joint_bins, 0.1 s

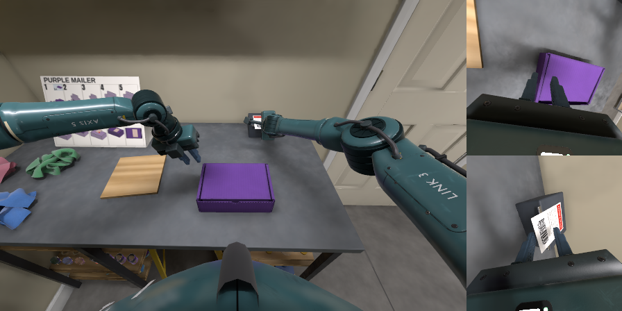R joints 84 6 -124 38 -129 26 -13, 780 -124 85, 83 1 -56, 56 3 83, 37. L joints 94 45 -99 105 -94 64 64, 498 134 146, 23 -25 -94, 1 -97 26, 26. Torso joints 410. Base. Head 1 43. Camera 112 1 523, 73 1 -68, 2 -100 0

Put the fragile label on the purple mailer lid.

128 127 128 127 129 128 127 0 128 128 128 128 128 128 128 61 128 128 128 128 128 128
